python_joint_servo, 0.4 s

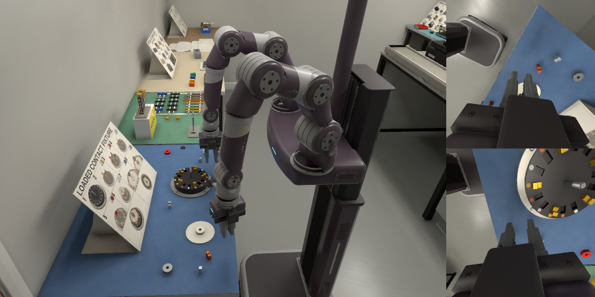R joints -10 30 37 105 2 8 -88, 367 -134 81, -1 0 -100, 100 9 -1, 26. L joints 22 21 36 114 0 9 87, 327 299 122, 0 0 -100, 94 34 0, 14. Torso joints 838. Base. Camera 374 963 877, -4 -83 -56, -100 5 0
right.servo_j([-0.172, 0.529, 0.644, 1.831, 0.037, 0.140, -1.530])
right.gripper.move(0.026)
left.servo_j([0.392, 0.362, 0.635, 1.982, 0.003, 0.158, 1.522])
left.gripper.move(0.014)
torso.move(0.838)
base.move(0.000, 0.000, 0.000)

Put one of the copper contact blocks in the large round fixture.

right.servo_j([0.008, 0.527, 0.706, 1.896, -0.074, 0.016, -1.693])
left.servo_j([0.392, 0.362, 0.635, 1.981, -0.001, 0.158, 1.526])
